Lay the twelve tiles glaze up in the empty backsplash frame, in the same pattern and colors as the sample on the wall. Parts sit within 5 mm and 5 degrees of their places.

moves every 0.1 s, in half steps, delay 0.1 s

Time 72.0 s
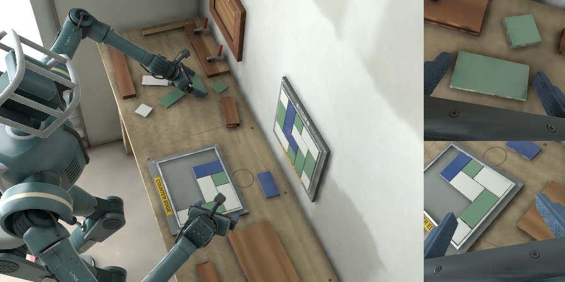C551 R514843467526566571594500465104e446824379 L495877625565572526536501407110e394803624

hold
hold
hold
hold
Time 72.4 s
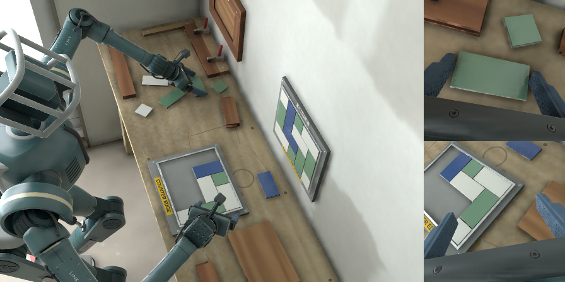C551 R514843467526566571594500465104e446824379 L495877625565572526536501407098e394803624

hold
L499488497500502500500
L499466491500506500500
L499448476500516500500
L497444454500526500500
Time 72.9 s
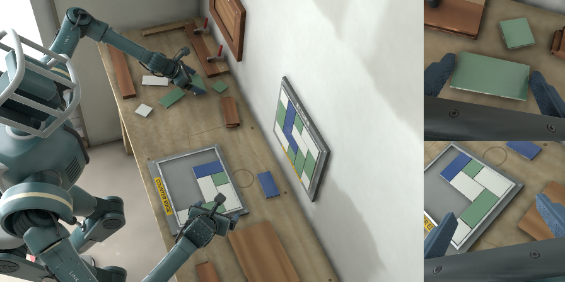C551 R514843468526566571594500466104e446824379 L495872623566572523533501406098e393802624

L495454431500534500500
L495468412500536500500
L494482398500536500500
L495490390500536500500
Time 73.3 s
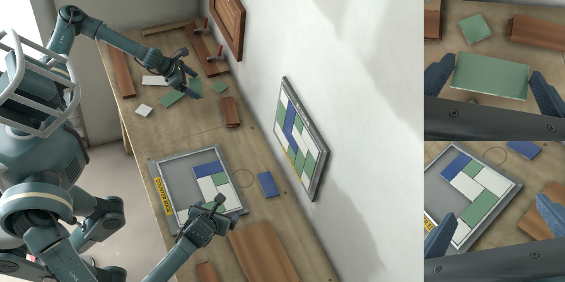C551 R514843467526566571594500466104e446824379 L494863607569572507509501400098e388800624

L493498385498536499500
L493500385498536499500e527498498
L493500385500536500500e536496497
L492500387500536500500e541496495
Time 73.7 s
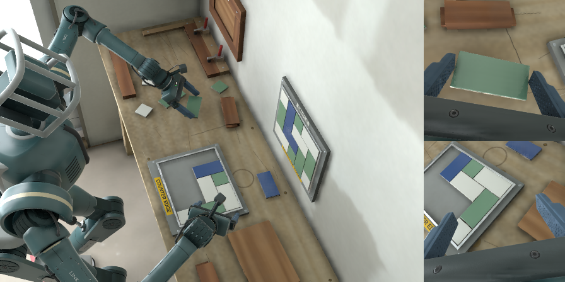C551 R514842468526566571594500465104e446824379 L493862583569571488482500402098e391800624

L493502385500536500500
L493500385500536500500
L491500384500536500500
L492500387500536500500
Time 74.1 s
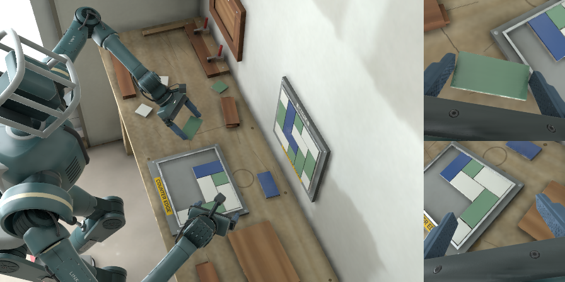C551 R514842467526566571594500465104e446824379 L491863558563572470456501410098e402800622

L492500387499536502500e567498478
L492500387499534502500e575492470
L490498386500536500500e574494465
L491500389498536499500e572498460
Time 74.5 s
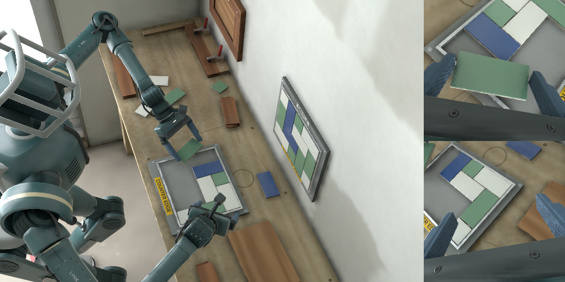C551 R514843467526566571594500465104e446824379 L489863533552572454434500425098e416800617

L492500387498536499500e575496453
L492504387500534500500e580492440
L491510395500534500500
L492516408500536500500
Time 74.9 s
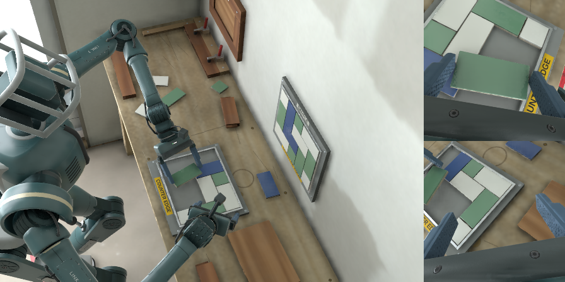C551 R514842467526566571594500465104e446824379 L487863508538572442417500445098e433799606

L494524431500534500500
L497526454498526499500
L499520476498516499500
L499510491e509498489
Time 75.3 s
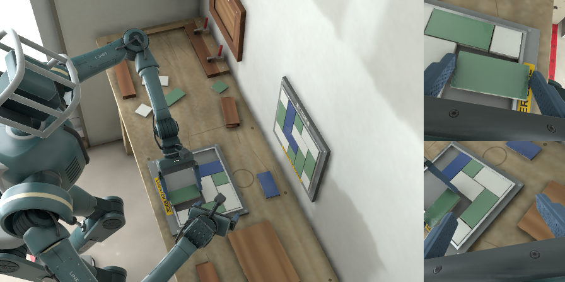C551 R514843467526566571594500465104e446824379 L486868495524571434406499465098e444799595

hold
hold
hold
hold
L512508496
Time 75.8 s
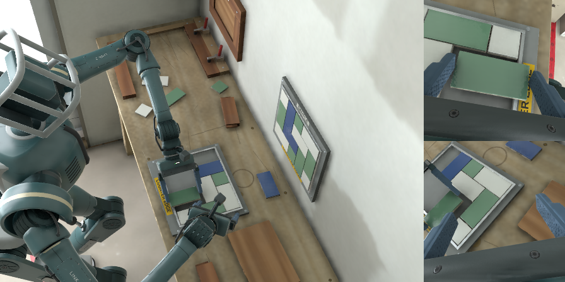C551 R514843467526566571594500465104e446824379 L486869494524571434406499466098e445799593

L523514492
L520516493500502500500
L512512496
L506508496
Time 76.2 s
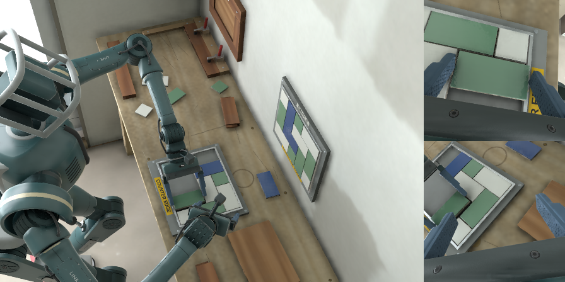C551 R514843467526566571594500465104e446824379 L490872493523571434406499467098e447800591

L504504495
hold
L500502500
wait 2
L500502500500500500510
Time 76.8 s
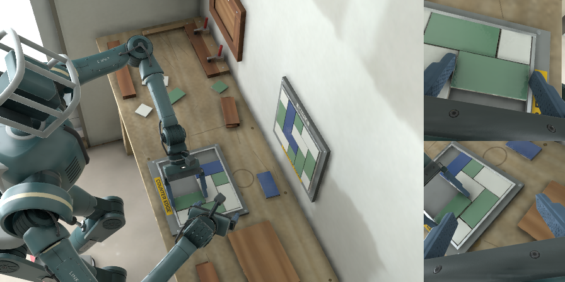C551 R514842467526566571594500465104e446824379 L491873492523571433406500467098e448801590

L500502500500500500506
hold
hold
L499494502501498503500
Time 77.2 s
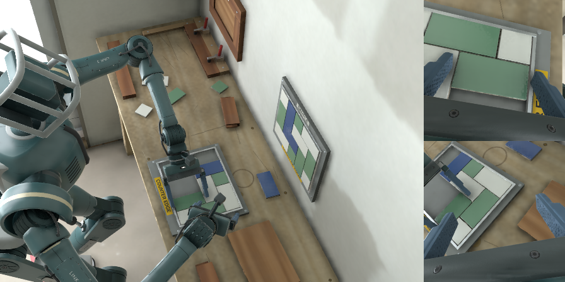C551 R514843467526566571594500465104e446824379 L491873492524571433406500467104e448801590

L495478507501496503500
L490464520500494500466
L485462537500488500500
L475470557502482501500
